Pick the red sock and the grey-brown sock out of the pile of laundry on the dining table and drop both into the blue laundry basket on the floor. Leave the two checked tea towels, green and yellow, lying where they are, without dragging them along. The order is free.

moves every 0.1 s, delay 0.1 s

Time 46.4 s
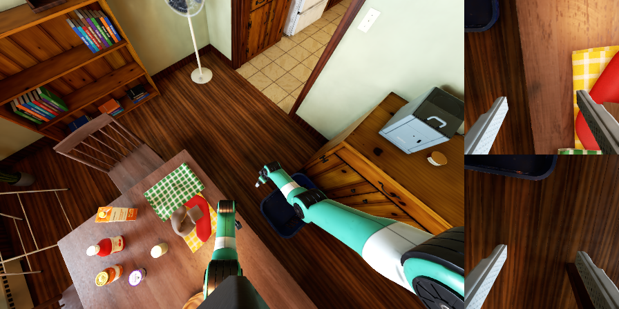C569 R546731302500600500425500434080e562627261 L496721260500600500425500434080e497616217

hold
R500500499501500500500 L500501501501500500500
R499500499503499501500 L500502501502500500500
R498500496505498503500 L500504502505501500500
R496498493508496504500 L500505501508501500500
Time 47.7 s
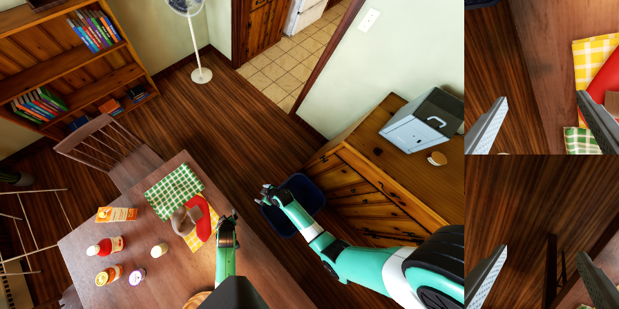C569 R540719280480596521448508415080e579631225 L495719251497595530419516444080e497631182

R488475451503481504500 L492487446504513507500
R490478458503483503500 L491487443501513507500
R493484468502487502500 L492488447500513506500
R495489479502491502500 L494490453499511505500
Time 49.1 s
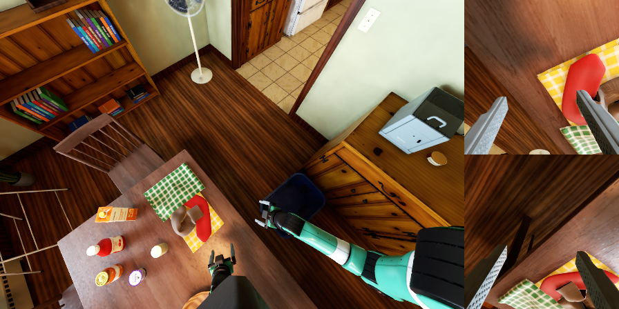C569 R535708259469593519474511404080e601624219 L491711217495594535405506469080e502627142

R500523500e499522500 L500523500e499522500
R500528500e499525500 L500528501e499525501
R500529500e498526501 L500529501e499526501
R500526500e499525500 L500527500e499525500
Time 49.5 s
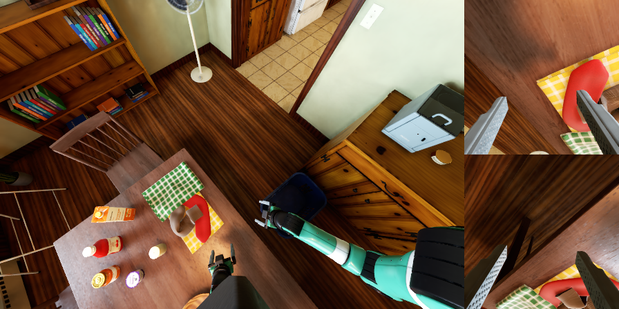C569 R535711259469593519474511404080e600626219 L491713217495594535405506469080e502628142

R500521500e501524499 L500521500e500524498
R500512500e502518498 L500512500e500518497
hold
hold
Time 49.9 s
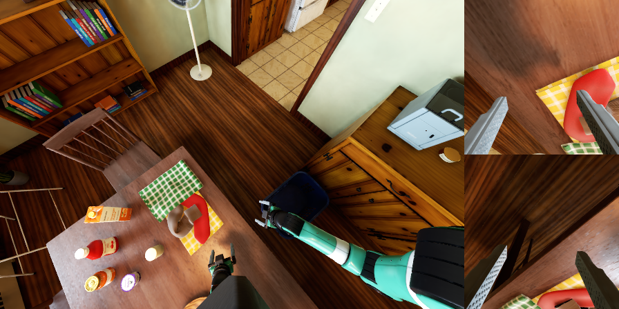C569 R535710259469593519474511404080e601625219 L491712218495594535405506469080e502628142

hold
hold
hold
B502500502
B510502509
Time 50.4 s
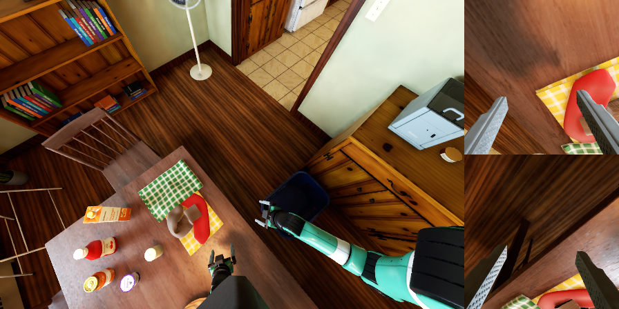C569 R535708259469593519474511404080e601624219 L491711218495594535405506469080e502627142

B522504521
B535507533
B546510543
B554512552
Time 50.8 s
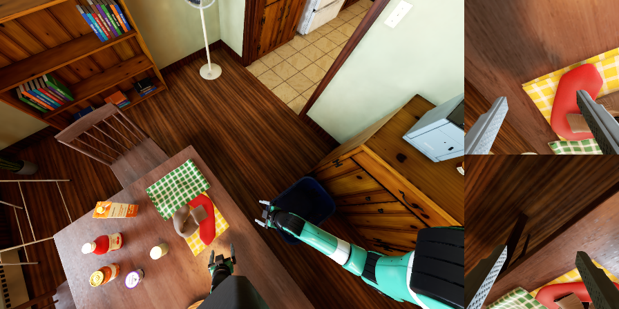C569 R532708261469593519475511404080e601624219 L489711218494594535406506467080e502626142

B560514558
B563515560
B563515560
B560514558
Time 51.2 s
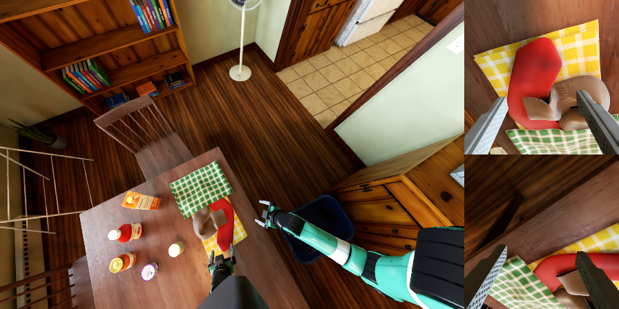C569 R531708261468593518476511404080e601624219 L488711219494594535406506467080e502627142

L500500499500500500500 B554512552
B545510544
B535507534
B523505522
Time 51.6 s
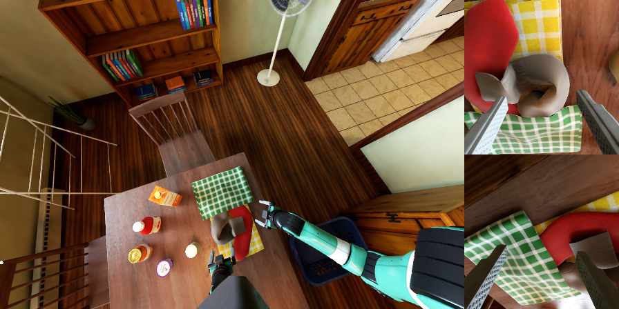C569 R532708260469593519475511404080e601624219 L489711218494594535406506468080e502627142

B510502510
hold
L502501499
hold
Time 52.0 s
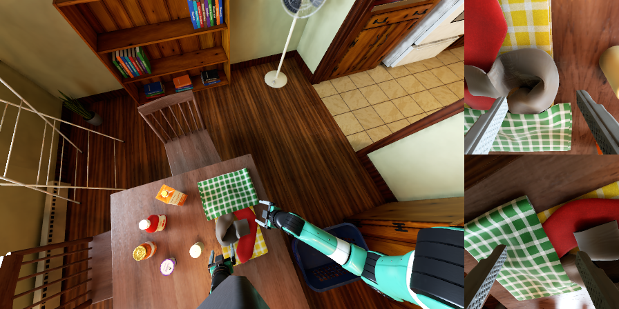C569 R535708259469593519474511404080e601624219 L491711217495594535405506469080e502627142

hold
hold
L500505504499500500500
L499512510498500500500
L498522519496501499500
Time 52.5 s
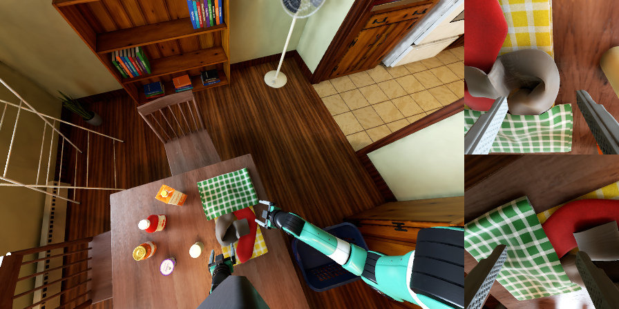C569 R535708259469593519474511404080e601624219 L491712218495594534405506469080e502627142

L498530525493501499500
L498534527490501499500
L498535523488501499500
L499533514487501498500
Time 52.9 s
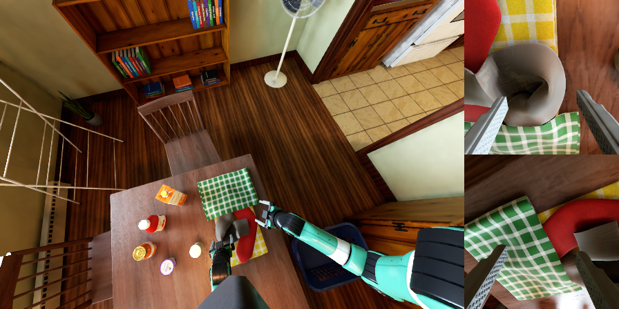C569 R535708259469593519474511404080e601624219 L490723227496597525405504470080e499631157

L499531506486500498500
L500526500486500498500
L500521497487500499500
L501514496489500499500
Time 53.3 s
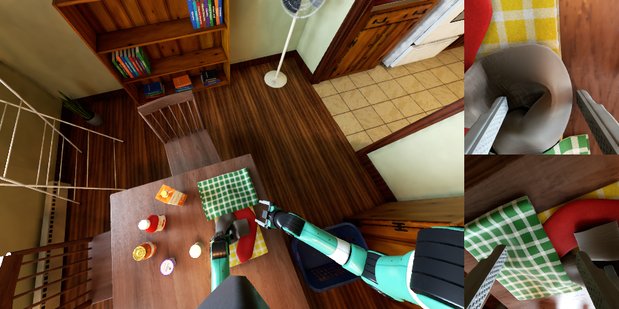C569 R535708259469593519474511404080e601624219 L490734229499600509405502469080e497632177

L501508497492500499500
L500504498
hold
hold
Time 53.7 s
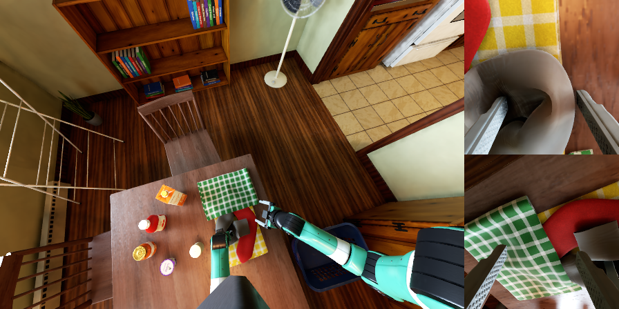C569 R535708259469593519474511404080e601624219 L490737228500600500405500469080e495630188

L500500500500500500460
L500500500500500500460
L501500500500500500460
L501500500500500500460
L500500500500500500490
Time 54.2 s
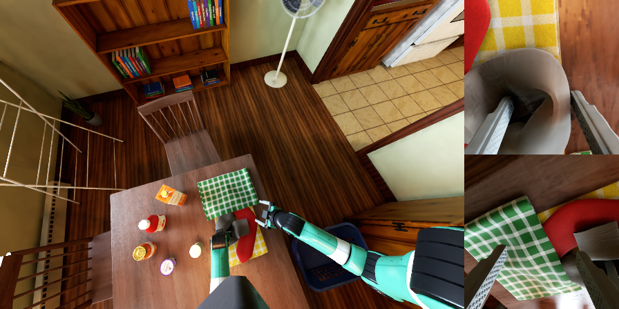C569 R535708259469593519474511404080e601624219 L490737228500600500405500469059e495630188

L500500500500500500490
L500500500500500500490
L500500500500500500490
L500500500500500500490
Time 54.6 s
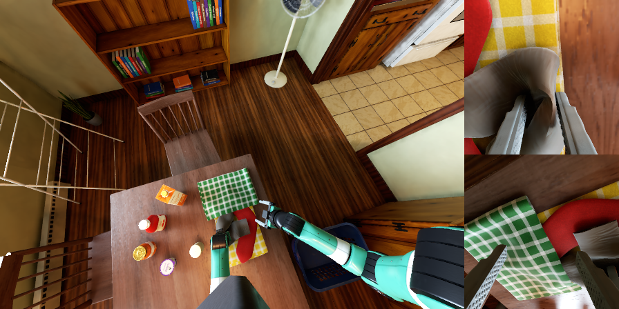C569 R535708259469593519474511404080e601624219 L490737228500600500405500469030e495630188

L500500500500500500490
L500500500500500500490
L500500500500500500491
L499500499500500500493
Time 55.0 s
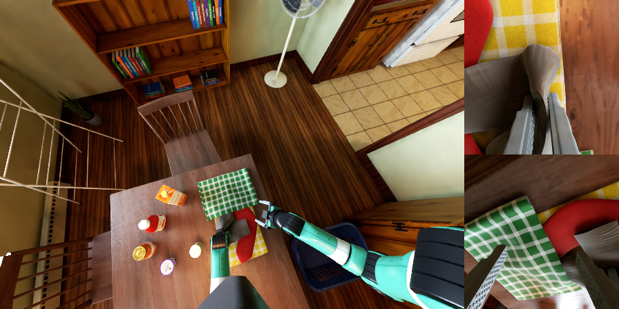C569 R535708259469593519474511404080e601624219 L490737229500600500405500469014e495630188

L499500499500500500494
L500500499500500500495
L500500500500500500495
hold
hold
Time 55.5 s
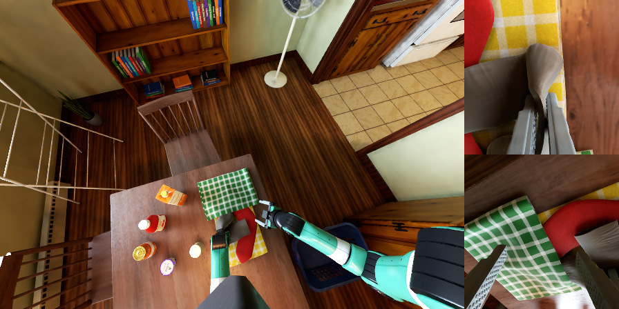C569 R535708259469593519474511404080e601624219 L490737229500600500405500469010e495630188

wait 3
L500499499501500500500
L500497499503500500500
L500494499506500501500
L500489499509500501500
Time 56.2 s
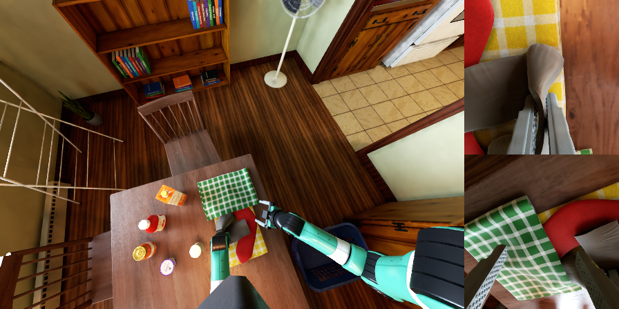C569 R535708259469593519474511404080e601624219 L490736228500600502405500469010e495630186

R500501499499502500500 L501481497512500502500
R499501497499504500500 L501474496515500502500
R498503494498507501500 L501465498516500502500
R497504491496509501500 L499458503517500502500
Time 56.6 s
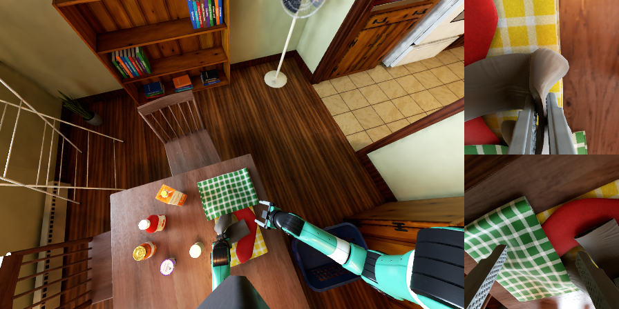C569 R535708258469593519471510405080e601624219 L490729227497598517405503470010e498632171

R495505489495512502500 L496452511518500502500
R494506487494515502496 L492448520519500503500
R494506485493517503500 L489446529519500504500
R493507484493518503495 L487446536518500504500
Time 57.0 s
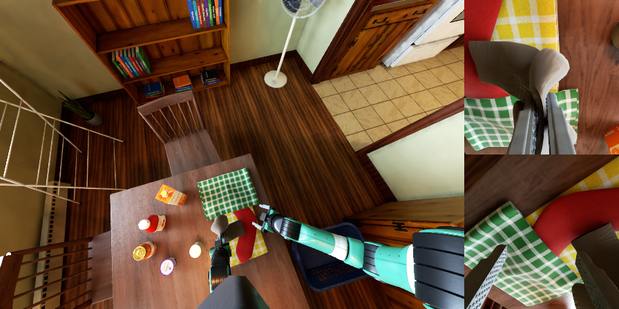C569 R533710254470594518456503410080e603625225 L488711232494592538405506471010e500630154

R493507483492518503500 L484449541517499505500
R493508483491519503500 L481453545516499505500
R494508482490519503500 L479459548514499506500
R493508482490519503494 L477465551511499506500
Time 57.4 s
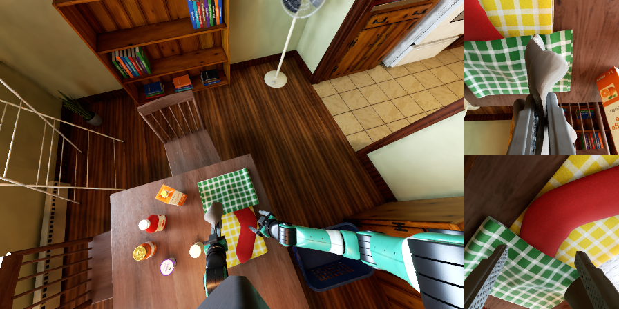C569 R530713248470594515436492423075e602626233 L482693246488582556404506471010e501630153

R493508482490519503500 L476470554509499506500
R493508482489519502500 L475473556508500505500
R493508481489519501500 L474474556507500505500
R493508481488519501500 L474474555506500504500
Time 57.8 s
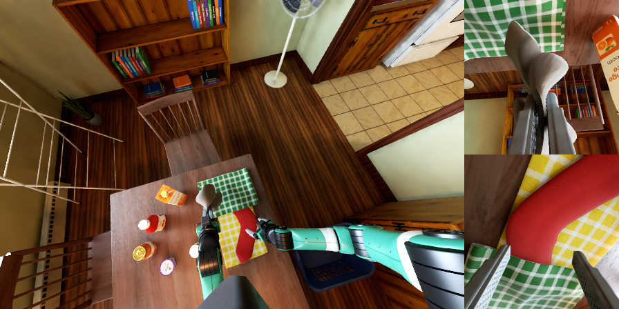C569 R528716242471595511420482443072e599627237 L473682266482574565404502471010e499632165

R493507481489519501500 L477476550505500503500
R494507481489519500496 L480479542504500502500
R493508481489519499500 L485485531503500502500
R493508481489519499495 L489489521
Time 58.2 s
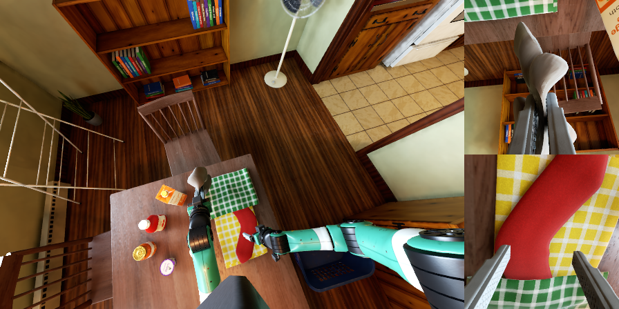C569 R525719235472596505409475467071e595628240 L465674284480569569404500471010e495631181

R494508481489519499500 L494494511
R494508481490519498500
R494508481490519497500
R493507481491519497500
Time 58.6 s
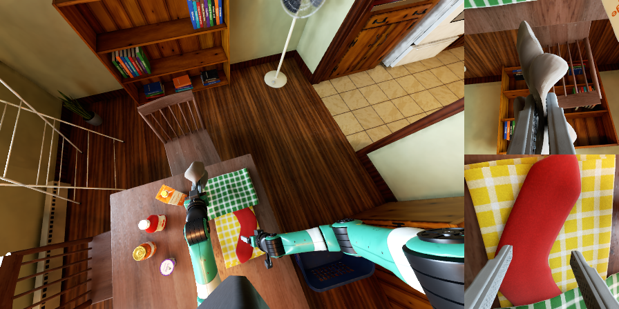C569 R523722228474597499404474493067e590630240 L463671288479569570404500471010e493630186

R494507484492518497497
R496506486493515497500
R497504489495511498500
R498503493497507498500
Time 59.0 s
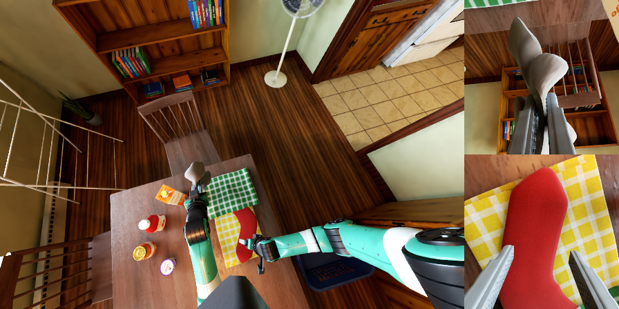C569 R521724222477597494404478517064e584631240 L463671288479569570404500471010e493630186

R498501496498504499500
L500500500
hold
hold
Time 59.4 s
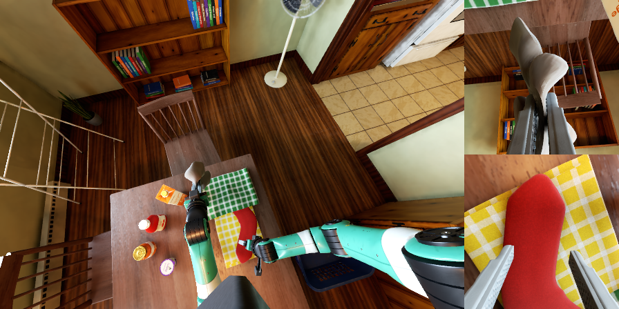C569 R521725221478597493404480522064e583631239 L463671288479569570404500471010e493630186

hold
hold
hold
hold
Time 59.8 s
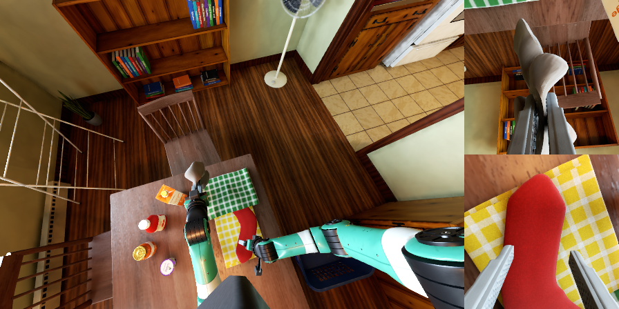C569 R521725221478597493404480522064e583631239 L463671288479569570404500471010e493630186

hold
hold
R500505500501500498500
R500511499501500496500
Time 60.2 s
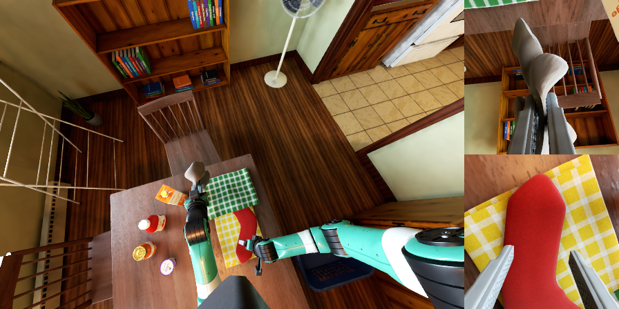C569 R521725221478597493404480522064e583631239 L463671288479569570404500471010e493630186

R500519498502500492500
R500524498503500490500
R501525498504500488500
R501522499504500488500
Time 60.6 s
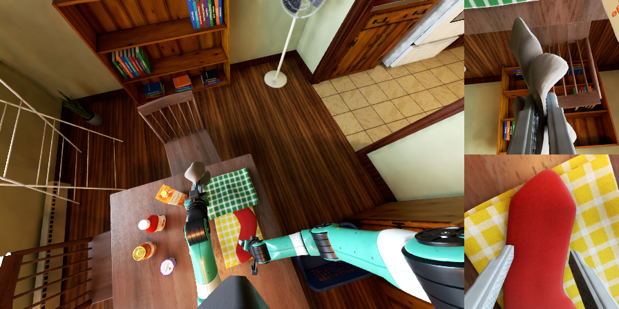C569 R521732220488599496403489521064e575632237 L463671288479569570404500471010e493630186

R501518499503500490500
R501513500502500493500
R502509500
R501506500
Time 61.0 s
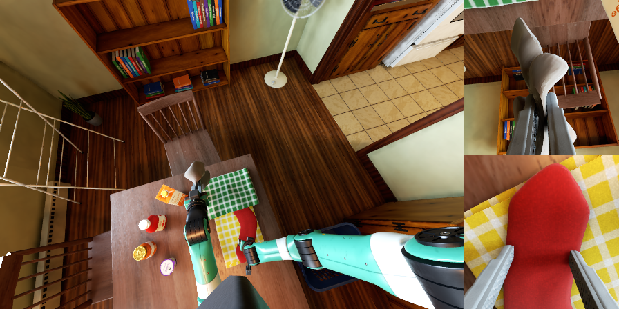C569 R521739220499600500402499521064e560631232 L463671288479569570404500471010e493630186

hold
hold
hold
R502501501
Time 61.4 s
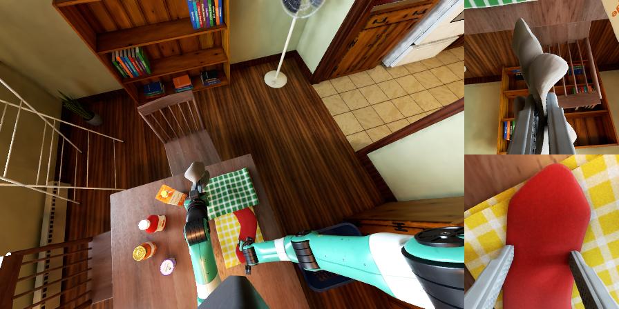C569 R521739220500600500402500521064e558631232 L463672288479568570404500471010e493630186

R502499501500500500490
R502499500500500500490
R501500500500500500490
R500500500500500500490
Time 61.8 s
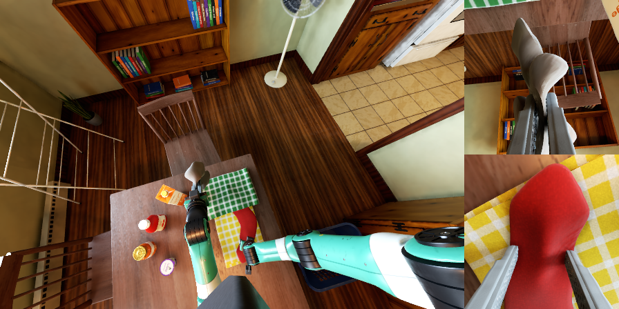C569 R522739220500600500402500521054e559631232 L463671288479569570404500471010e493630186

R500500500500500500490
R500500500500500500490
R500501500
R500501500500500500490
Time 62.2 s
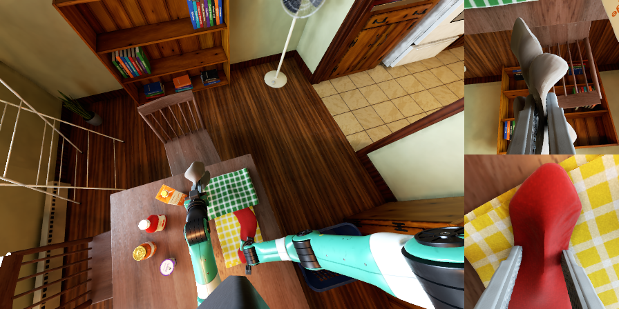C569 R521739220500600500402500521045e559631232 L463671288479569570404500471010e493630186

R500500500500500500490
R500500500500500500490
hold
R500501500500500500490
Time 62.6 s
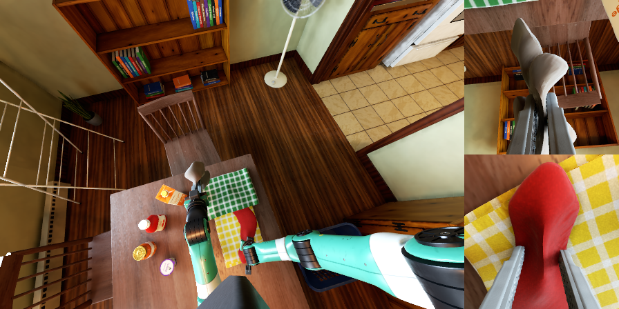C569 R521739220500600500402500521036e559631232 L463671288479569570404500471010e493630186

R500501500500500500490
R500500500500500500490
R500500500500500500490
R501501500500500500490
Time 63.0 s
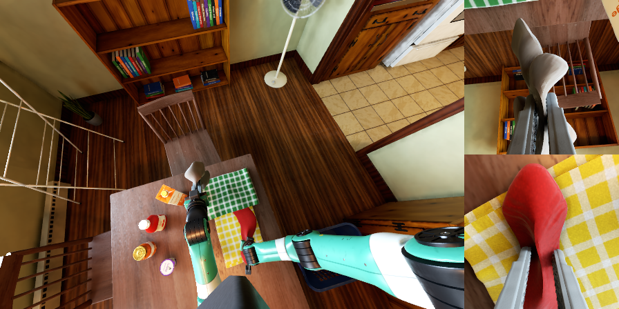C569 R521739220500600500402500521018e559631232 L463671288479568570404500471010e493630186

R500501500500500500492
R500500500500500500492
R500500500500500500495
hold
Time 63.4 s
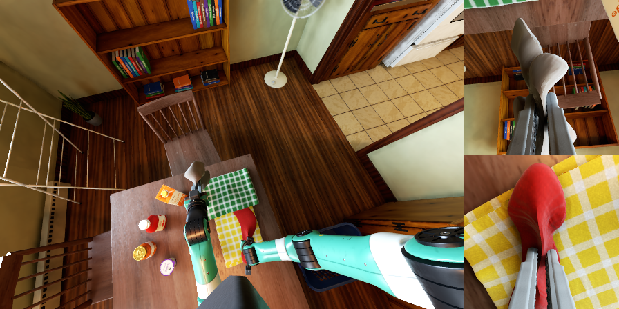C569 R521739220500600500402500521008e559631232 L463671288479569570404500471010e493630186

hold
R500497498499500501500
R500491496498500503500
R499483493497500508500
R499477492496500512500
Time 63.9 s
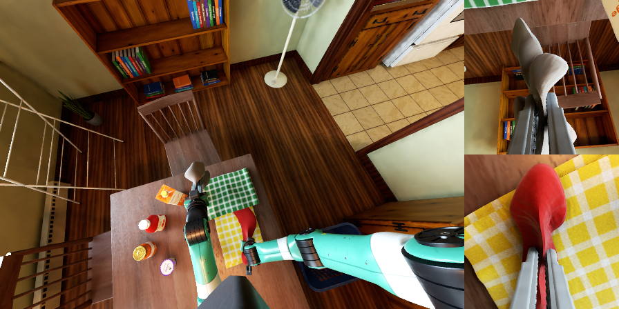C569 R521737219498600499402498521008e562631233 L463671288479569570404500471010e493630186

R499475492495500512500
R499477493496500510500
R499485495497500506500
hold
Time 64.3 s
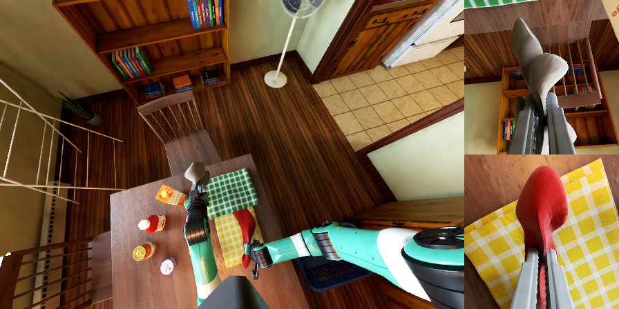C569 R521728216484599494403486522007e576632237 L463671288479568570404500471010e493630186

hold
hold
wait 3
R500501499
hold
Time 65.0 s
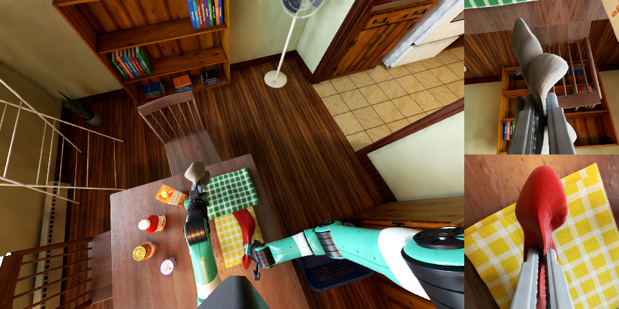C569 R521728216483598493404485522007e578632238 L463671288479569570404500471010e493630186

hold
R500500500
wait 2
R500496497499500502500
R500490493498500504500
R500480487496499507500
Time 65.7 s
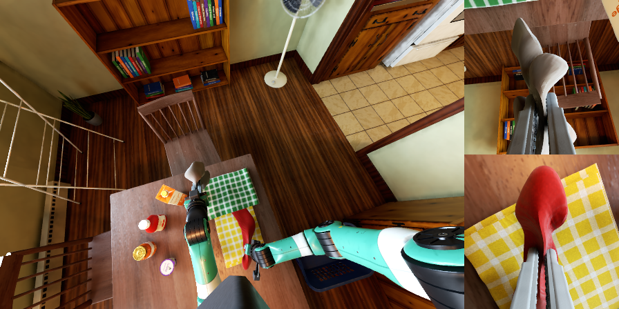C569 R521728216482598493404484522007e578632238 L463671288479569570404500471010e493630186

R500470482494499510500
R500458479491499512500
R500449479489499513500
R498444482490497514500
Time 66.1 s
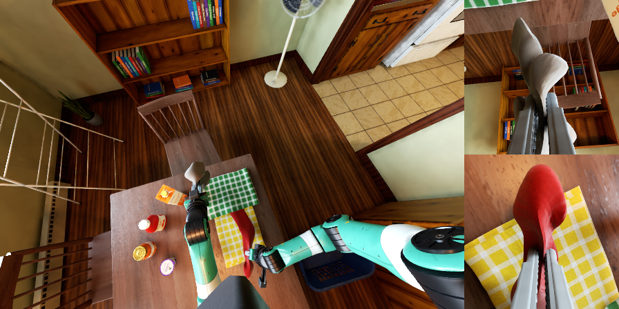C569 R521718210472595486406475522007e586630243 L463671288479569570404500471010e493630186

R495444486492495514500
R490448492496492515500
R486453497499490515500
R483459503503489515500
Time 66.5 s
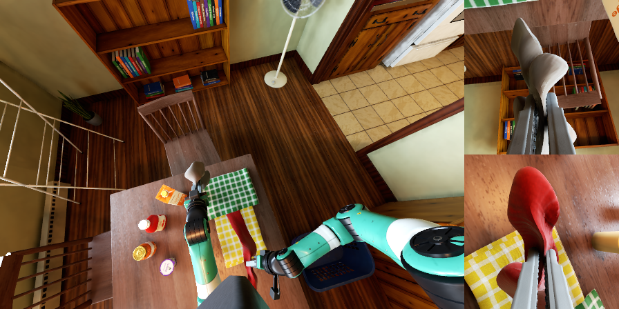C569 R520697204457587475410461520006e596627251 L463671288479568570404500471010e493630186

R480462507507488516500
R480465510509488516500
R480466512511488515490
R480470517512489514500
